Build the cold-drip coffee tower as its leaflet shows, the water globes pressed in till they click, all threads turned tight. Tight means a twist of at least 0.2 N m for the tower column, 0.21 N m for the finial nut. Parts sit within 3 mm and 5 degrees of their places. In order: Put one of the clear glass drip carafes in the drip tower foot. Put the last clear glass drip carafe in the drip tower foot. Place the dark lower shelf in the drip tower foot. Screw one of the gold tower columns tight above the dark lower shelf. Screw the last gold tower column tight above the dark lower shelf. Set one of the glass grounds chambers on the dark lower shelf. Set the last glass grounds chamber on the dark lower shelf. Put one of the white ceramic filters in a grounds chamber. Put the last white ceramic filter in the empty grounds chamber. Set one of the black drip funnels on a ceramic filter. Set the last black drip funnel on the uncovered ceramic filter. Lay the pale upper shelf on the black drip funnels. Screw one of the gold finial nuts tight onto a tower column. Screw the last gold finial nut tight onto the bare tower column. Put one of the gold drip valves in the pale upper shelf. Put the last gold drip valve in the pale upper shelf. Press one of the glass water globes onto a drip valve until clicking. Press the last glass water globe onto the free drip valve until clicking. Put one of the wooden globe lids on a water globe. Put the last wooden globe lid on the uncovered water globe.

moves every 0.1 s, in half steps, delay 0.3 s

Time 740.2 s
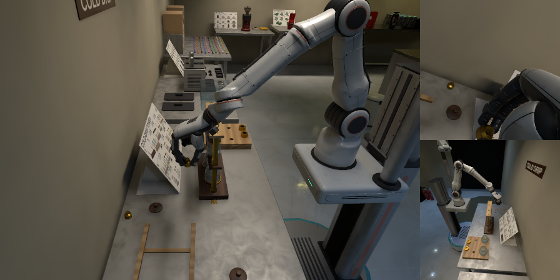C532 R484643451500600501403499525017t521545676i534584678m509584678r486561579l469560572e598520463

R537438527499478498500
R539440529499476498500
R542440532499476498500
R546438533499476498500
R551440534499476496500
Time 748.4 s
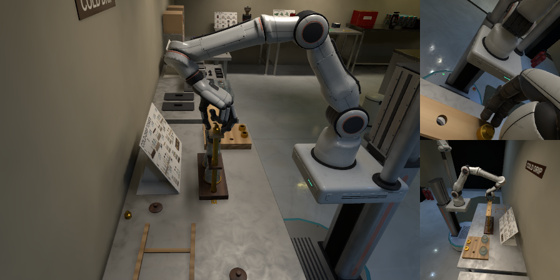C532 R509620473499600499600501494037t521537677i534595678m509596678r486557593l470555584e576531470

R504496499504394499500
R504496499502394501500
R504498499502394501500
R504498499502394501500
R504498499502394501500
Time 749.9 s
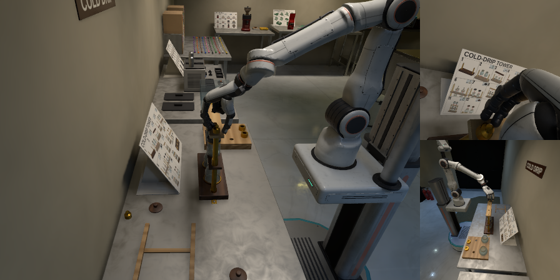C532 R511620472502600501411501546037t521537677i534595678m509596678r486557593l470555585e635515469

R501498504498464501500
R501498504498466501500
R501498502499468502500
R501500502499468502500
R501500502498466501500
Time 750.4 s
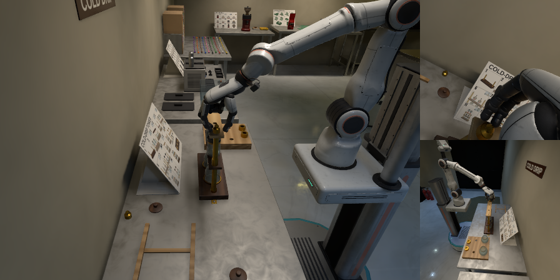C532 R511620472501600501401501511037t521537677i534595678m509596678r486557593l470555585e639516468

R501500502498464501500
R501498502498462501500
R501498502498460499500
R499500502498460499500
R499498502498458501500
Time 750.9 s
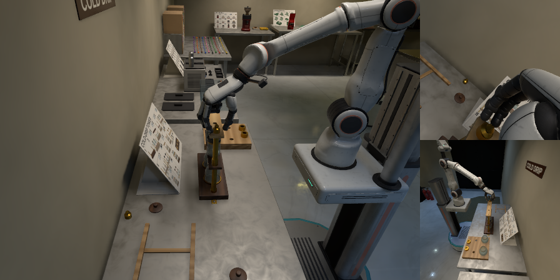C532 R511620472500600502402500478037t521537677i534595678m509596678r486557593l470555585e636515467

R501500502498450501500
R501500502498438499500
R499500502498428499500t500501500i500499500m500499500
R499500504499416498500t500502500
R499502502499408496500t500501500m501500500
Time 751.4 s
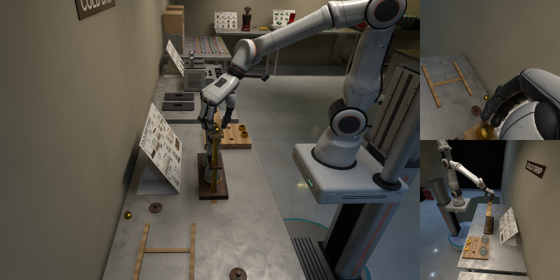C532 R511620472499600501421500439037t521537677i534595678m509596678r486557593l470555585e626515468

R499502502499432496500t500503500i500499500m500499500
R499502502499470496500t501510498i499495499m500496499r499501498l500501498
Rt500502500i500497500m500497500r499500500l501500500
Rt500503500i500496500m500496500r500500501l500500501
Ri501497501m500497501
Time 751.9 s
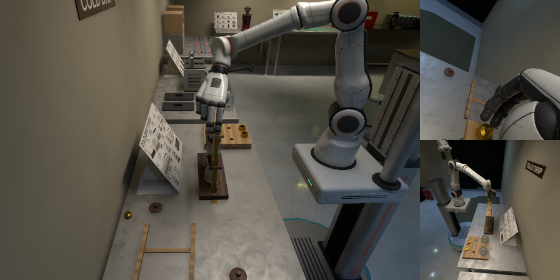C532 R510620473498600501478500402033t521540676i534594678m509595678r486557593l470555585e605518475

Rt500502500i500496500m500496500
Rt499500500i500499500m500499500
Rt501512497i499494498m500495498r500501497l501500498
Rt502522493i498489496m499490496r500500496l501501496
Rt503525492i498487496m499488495r500500496
Rt502519494i498489497m500490496r500500496l501501496
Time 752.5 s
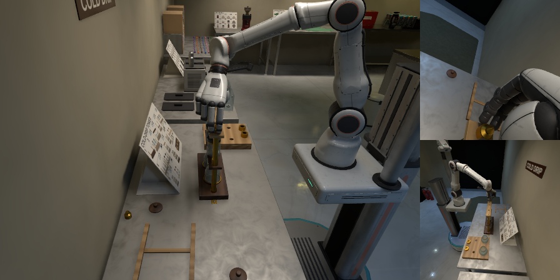C532 R510620473499600500478500402023t522545676i534589678m509589678r486557594l470555585e604518476

R502498499500512500500t503525492i498486496m500488495r500500496l501501496
R502498499500550500500t503530489i497484495m500485494r500500496
R504498499500582500500t503531488i497484494r500501496l500501497
R504498499499588502500t503532488i497483494m499484494r499501496l500500497
R504498499499582504500t504532488r499501496l500501497
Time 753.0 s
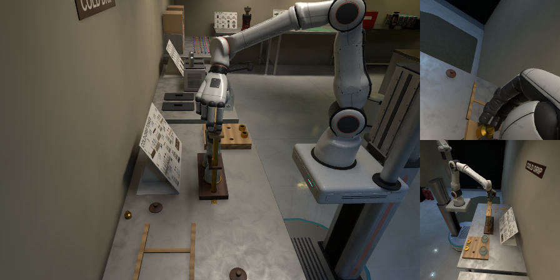C532 R510620473500600500475500403018t521548676i534587678m509588677r486557588l470557579e605518476

R504498499501572504500
R502498499501558504500m499484493r500501497l500501497
R502498499502546501500
R502498499502542501500
R502500499502542501500r499502499l500501499
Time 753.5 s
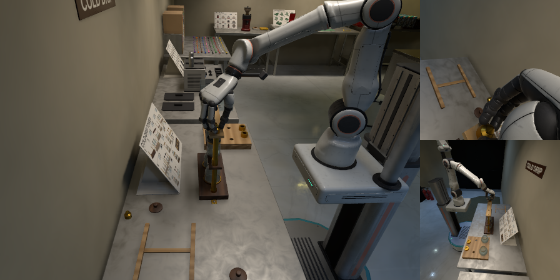C532 R510620472501600500416501445017t521549676i534586678m509588678r486558582l469558575e625515469

R502498499501542502500
R502498499501538502500
R502500501501534502500
R502500499502532499500
R502500499502532499500
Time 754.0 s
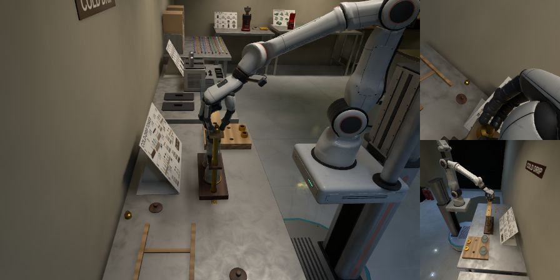C532 R511620472501600500401501484017t521549676i534587678m509588678r486560580l469560572e636515467

R502500499500534500500
R502500501500536500500
R502500501500538500500
R502500499502540499500
R501500502502542499500
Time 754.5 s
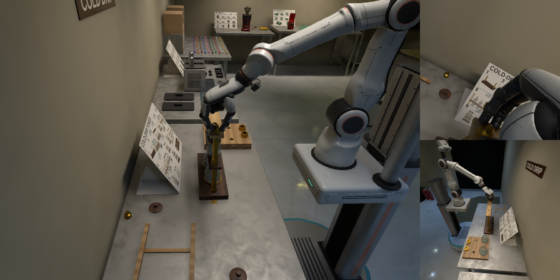C532 R511620472500600500401500516017t521549676i534587678m509588678r485560580l469560572e639516468

R501500502500544500500
R501500502500548500500
R501500502502564499500
R501500502501584498500
R499500502499596498500
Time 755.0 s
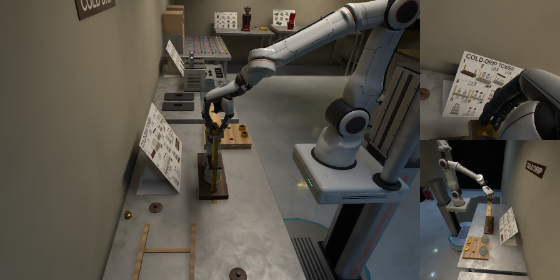C532 R510620472500600500414500551017t521549676i534587678m509588678r485560580l469560572e636515469

R499500502499602498500
R499500502499604498500
R499500504499606498500
R499500504499606496500
R501500504499604496500
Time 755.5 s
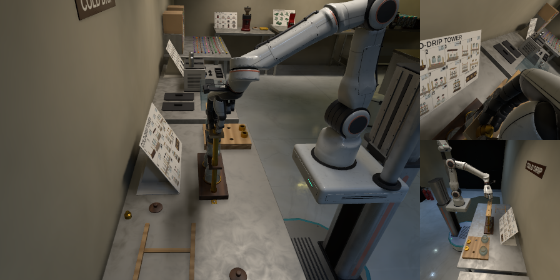C532 R510620472499600500475500597017t522549676i534586678m509587678r485560580l469560572e616516465

R502500506497606497500
R502500506498606499500
R504500505498606499500
R504500505498606499500
R504500505496606499500
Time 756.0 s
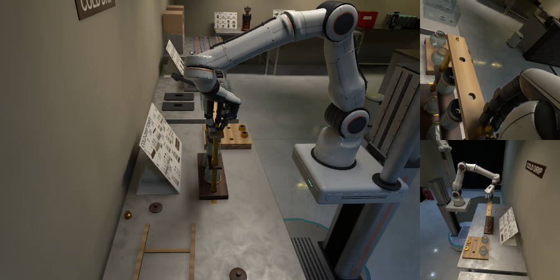C532 R509620472499600501568500573017t521548676i534586678m509587677r485560580l469560572e588524461

R505500505496604499500
R505500505496602501500
R505500503494600502500t504529489i498485495m499485494r500501499
R505498503495572504500t502513496i499493498m500493497r500501500
Rt501500500i500501500m501500500r500499500
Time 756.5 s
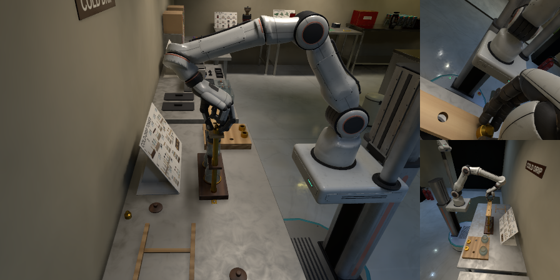C532 R509620473500600502598500483017t521548676i534586678m509587677r485560580l469560572e576531470

R502498499497504503500t501499500m500501500r500499500
Rt501499500i500503500m500502500
Rt500499500i500503500m499502500
R502500501t500497500i500504500m500504500
Rt501492500i500506500m500507500r500497504l501498505
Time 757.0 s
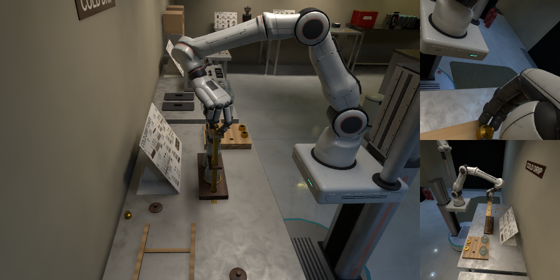C532 R509620473500600501577500437021t520546676i534587678m510588678r486559580l469560572e579529475

Ri500505500m500505500r500498509l500498504
Rt501495500i500504500r500499507l501497508
Rt500499500r500500505l500499503
Rr500500503l502497505
Rr500500503l501498504
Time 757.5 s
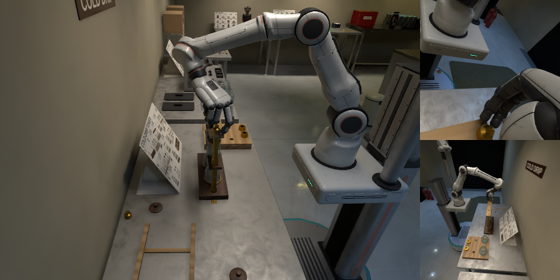C532 R509620473500600500578500437034t521539676i534593678m509595678r486557584l469558576e579529475

Rr500500503
Rr500500503l500500502
Rr500500503l500501502
hold
hold
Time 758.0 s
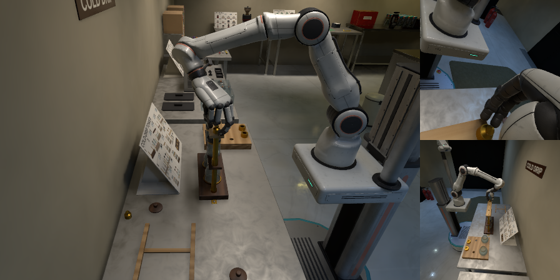C532 R509620473500600500578500437036t521538676i534595678m509595678r486557591l470554583e579529475

hold
R504498499
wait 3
R502498499500458500500
R500498500500416500500
R499500496502400499500
R501502498504396499500
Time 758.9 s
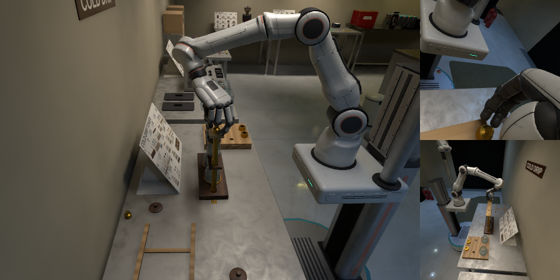C532 R510620473500600500578500437036t521538676i534595678m509595678r486557594l469555585e579529475

R501500498504392499500
R501498498504392499500
R501498498504394499500
R503498497504396499500
R504496499502394499500
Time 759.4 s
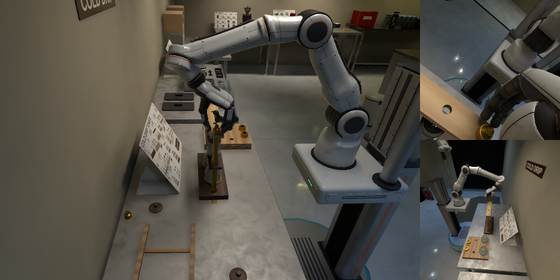C532 R509620472499600499598501521036t521538676i534595678m509595678r486557594l469555585e578529466

R504496499502392501500
R504496499502394501500
R504498499502394501500
R504496501501394502500
R506496500501394502500
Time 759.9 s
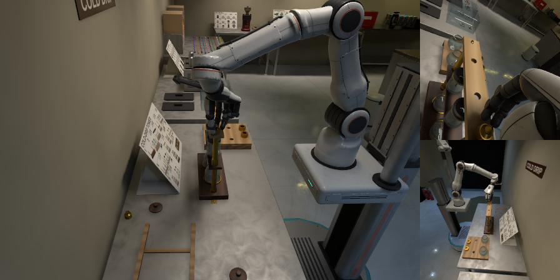C532 R510620472501600499536501593036t521538676i534595678m509595678r486557594l469555585e597520461

R506496500501398504500
R506498500499404504500
R504498501499420502500
R502496501499440504500
R502496501499454504500
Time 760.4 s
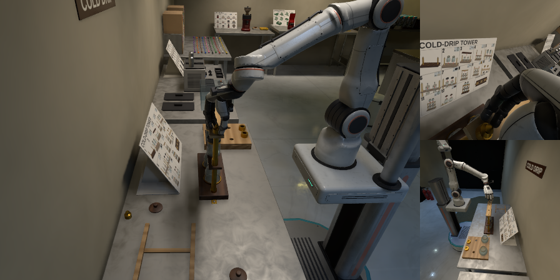C532 R510621472502600500441501581036t521538676i534595678m509595678r486557594l469555585e625515468

R502496501499458502500
R501498502499460502500
R501498502499462502500
R501498504499464502500
R501498504498466501500
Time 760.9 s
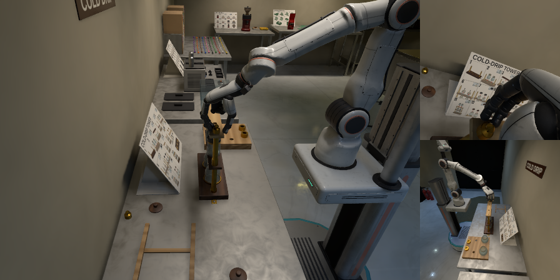C532 R511621471501600501407501536036t521538676i534595678m509595678r486557594l469555585e638515469

R501498502500468500500
R501498502500466500500
R501500502498466501500
R501500502498466501500
R499498502498462501500
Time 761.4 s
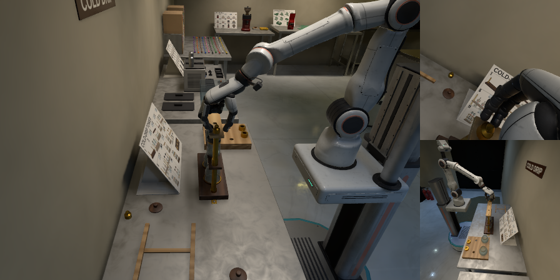C532 R511620472501600501400501503036t521538676i534595678m509595678r486557594l469555585e638516467

R499498502498460501500
R501500502498458501500
R501500502498458501500
R501500502498452501500
R499500504498440499500
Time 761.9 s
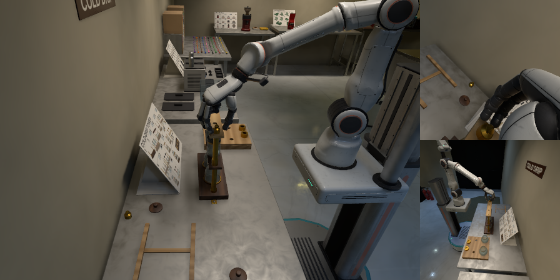C532 R511620472500600501405501468036t521538676i534595678m509595678r486557594l469555585e633515467

R499500504499430498500
R499500502499418498500t500501500m500499500
R501500502499408496500t501507499i499497500m500496499r500500498l501500498
R499502504499424496500t500502500i500499500m500499500r499500500l501500500
R499502502499464496500t500508498i499496499m500496499r500500498l501500498
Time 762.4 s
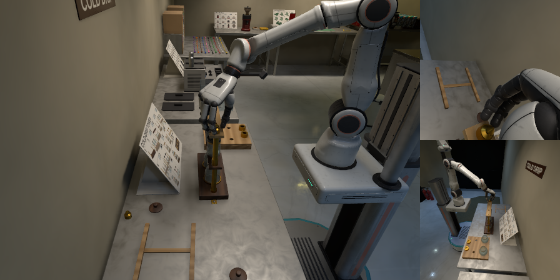C532 R511620472499600501433500425036t521538676i534595678m509595678r486557594l469555585e620515471

Rt499501501i500497501m500497501r500500501l500500501
R504498501499500496500t500502501i500497501m500496501
Ri501497500m500496500
Ri500498499m500499499
Rt501511497i499494498m500494497r500500498l501500498
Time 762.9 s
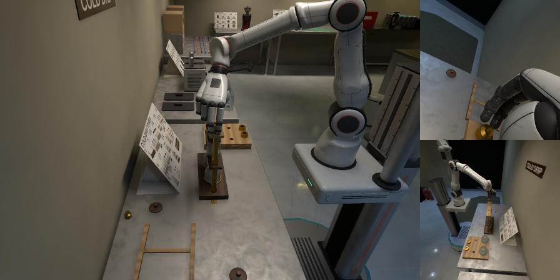C532 R510620472499600501478500402026t521544675i533592678m509591677r486557592l470555583e604518476

Rt502520493i498490497m500490496r500500496l501501496
Rt502521493i499489497m499489496r500500496
R502498499500506500500t501516495i499492498r500500496l501501496
R504498499500542500500t501518494i499491497m499488495r500500496l501501496
R504498499501580502500t502519494m500489496r500501496
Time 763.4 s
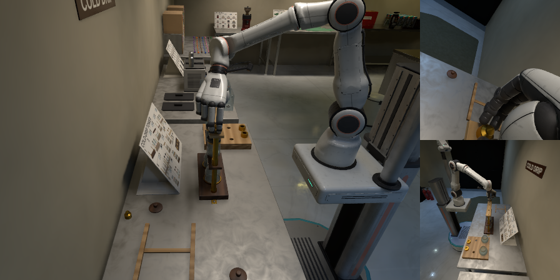C532 R510620473500600500478500402018t522548675i533586677m509589677r486557592l470556583e604518476

R504498499501590502500t502523492i498489497m500488496r500501496l500501497
R504498499501582502500t503526490i498488496m500487495r500501496l500501497
R504498499501574504500t503529488i497486495m500485493r500501496l500501497
R504498499501562504500r500501496l500501497
R504498499501548504500l500501497
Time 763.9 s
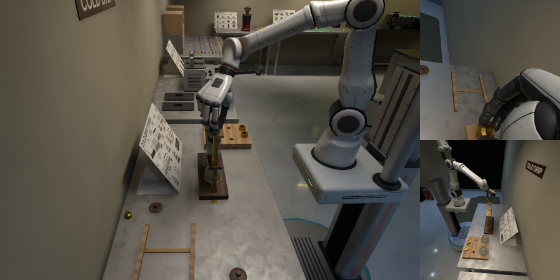C532 R510620472501600500437501423016t522549675i534585677m508587677r486558585l470557577e616516472

R504500499502542501500t503528489m499484493r499502498
R504500499502542501500
R502500499502542501500
R502500499501538502500
R502500499500534500500
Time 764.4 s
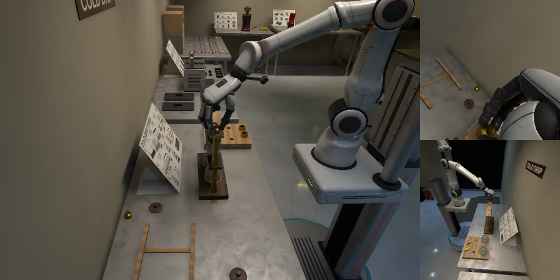C532 R511620472501600500406501467015t522550675i534585677m508588677r486559580l469559572e632515467

R502500499502532499500
R502500499502534499500
R502500501502534501500
R502500501502534499500
R502500499500536500500
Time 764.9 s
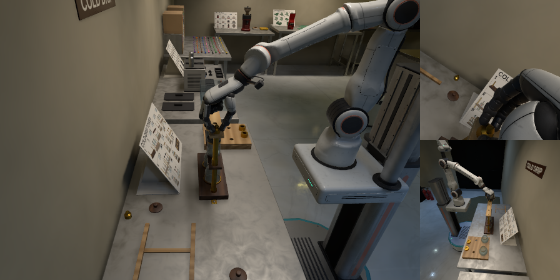C532 R511620472501600500400501501015t522550675i533585677m508587677r486560580l469559572e638516467

R502500501500540500500
R502500501502542499500
R502500501502542499500
R502500501502542499500t502527490i497484494r500501499
R502500501501558498500
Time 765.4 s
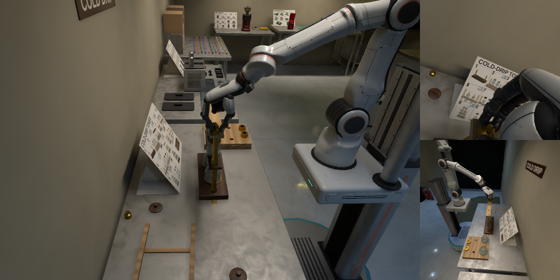C532 R510620472500600499406500535015t522550675i533586677m508587677r486560580l469559572e638516468

R501500502501580498500
R501500502501592498500
R501500502499600498500
R501500502499604498500
R501500502499606496500
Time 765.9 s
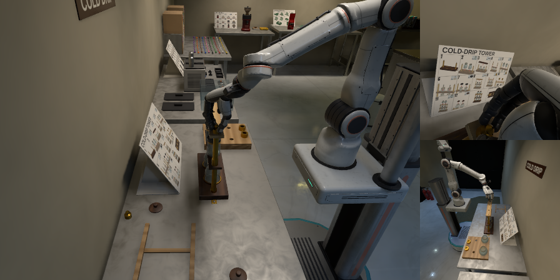C532 R510620471500600500437500578014t523550675i533586677m508586677r486561579l469559572e628515468

R501502504499606496500
R501502504499604496500
R503500503499604496500
R503502503498606499500
R503502503496606499500
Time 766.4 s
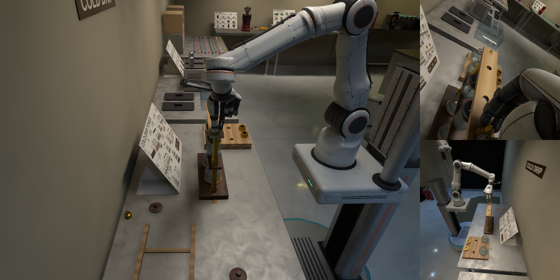C532 R509620472499600500529500596014t523550675i533585677m507586677r486561579l469559572e600519462

R503500503496604499500
R505502503496604499500t500528489m501487494
R505502503496604499500
R505500503496604501500
R505500503496602501500
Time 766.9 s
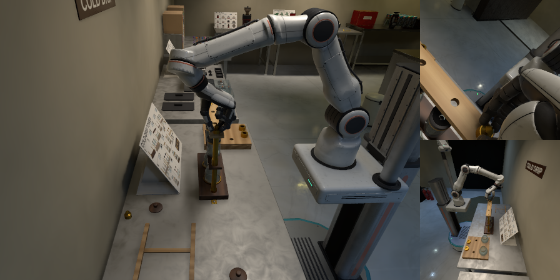C532 R509620472499600501596500528014t523549675i533585677m507586677r486561579l469559572e579529465

R505500503496582501500t501516495i498492498m500492497
R504500501497542503500t501502500i500499500m500499500
Rt502499500i500501500m500501500
Rt501499500i500502500
Rt501499500i500503500m500502500
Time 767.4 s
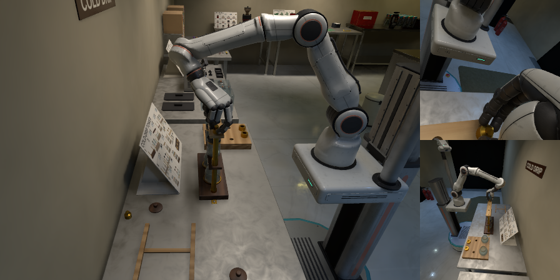C532 R509620473501600501580500440015t520549675i533584677m509586677r486561579l469559572e578530475

Rt501499500i500503500m500503500
R502500501498500501500t500493500i500508500m500507500r500498503l500499502
Rt500491500i500508500m500507500r500497509l501497507
Ri500505501m500504501r500499507l500498505
Rt500497501r500499504l501498508
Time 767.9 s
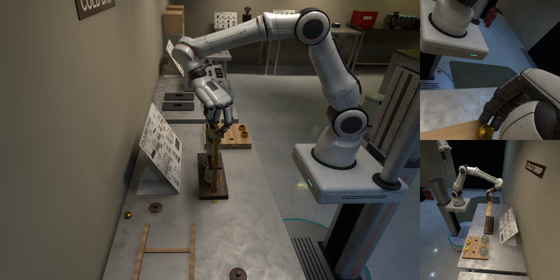C532 R509620473500600500577500437022t522545676i534588677m508589677r486561579l469559572e579529475

Rr500500503
Rt500501500l501499506
Rr500500503l501500503
Ri500501500m500501500r500500503
Rr500500503
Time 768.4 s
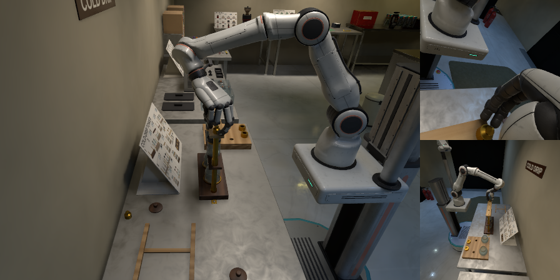C532 R509621473500600500577500437036t521537677i534595678m509595678r486558587l469556581e579529475

R502498499500480500500r500500503l500500501
R502498499500440500500r500499502
R501500498500410500500
R499500496502398499500
R501500498504394499500
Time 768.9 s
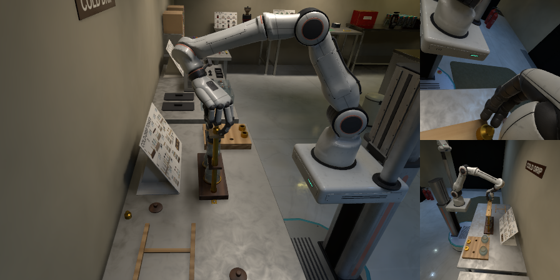C532 R510620473500600499581500441036t522538676i534595678m509595678r486558592l470556584e578530475

R501498498504394499500
R501498498504394499500
R501498498504394499500
R503498497504394499500
R504498499502394501500
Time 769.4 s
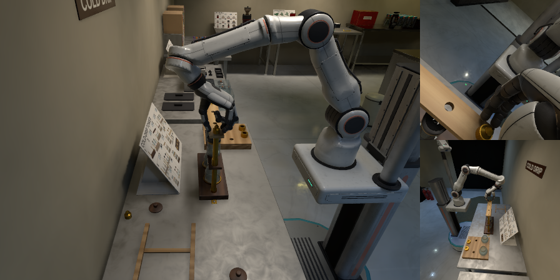C532 R509621472500600498596501529036t522538676i534595678m509596678r486557594l470555585e579529465

R504496499502392501500
R506496498502394501500
R504496499501394502500
R504496501501394502500
R506496500501396502500
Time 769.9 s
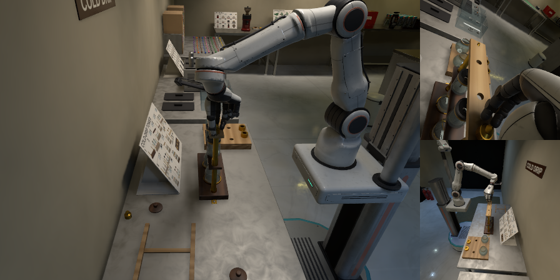C532 R510621472501600499528500596036t522538676i534595678m509596678r486557594l470555585e599520461

R506498500501400502500
R504498501499408504500
R504498501499428504500
R505496503499448504500
R502496501499456502500
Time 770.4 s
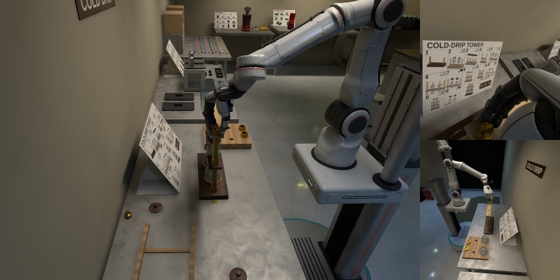C532 R510621472502600500436501577036t522538676i534595678m509596678r486557594l470555585e627515468

R501498502499458502500
R501498502499460502500
R501498504499464502500
R501498504499466502500
R501498504498466501500
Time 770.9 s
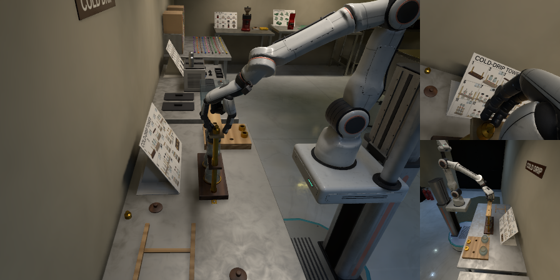C532 R511621471501600501406501533036t522538676i534595678m509596678r486557594l470555585e638515469

R501498502498466501500
R501498502498468501500
R501500502500468500500
R501500502500464500500
R501500502498460501500
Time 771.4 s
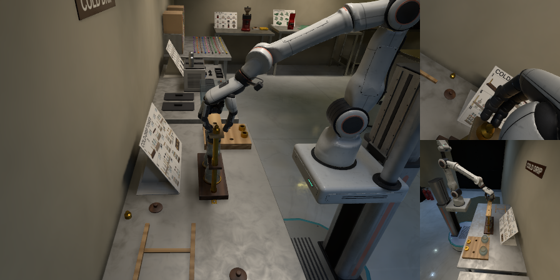C532 R511621472501600501400501500036t522538676i534595678m509596678r486557594l470555585e638516467

R499498502498458501500
R499498502498458501500
R501498502498458501500
R501500502498446499500
R501500502499434498500
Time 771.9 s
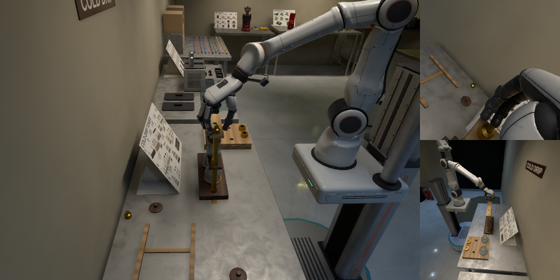C532 R511621472500600501406501465036t522538676i534595678m509596678r486557594l470555585e632515467

R499502504499426498500t500502500i500498500m500498500
R499502504499414498500t500503499m500498499l500500499
R499502502499410496500t500501500m500498500l501500500
R499500502498438494500t500503499i500498499m500498499l501500499
Rt499498501i500498500m500499500l501500500
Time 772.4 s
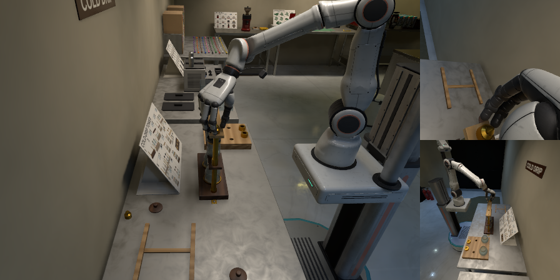C532 R511620472499600502438500421036t522538676i534595678m509595678r486557594l470555585e618515471

Rt500502501i500495500m500495500
R502500499498500499500t500502501i500497501m500496501
R502500499t500505500i500495500m500496500
R502500501500500500500t500505500m500497500
Rt500509498i499495498m500496498r500500499l500500499
